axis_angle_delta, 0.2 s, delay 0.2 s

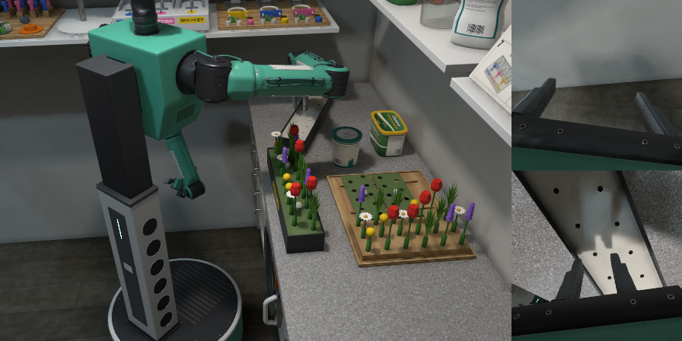R 653 -183 1013, 5 -4 -100, -2 -100 3, 38. L 330 287 586, 24 86 -44, 59 -49 -64, 110. Base. Camera -894 -1175 1939, 65 52 -56, 62 -79 -2

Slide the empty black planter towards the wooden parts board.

right position: -6.3 -8.2 0.5; rotation: -0.25 0.66 0.71 13.8; gripper: 0.0
left position: 0.0 0.0 0.0
base: 0.0 0.0 0.0
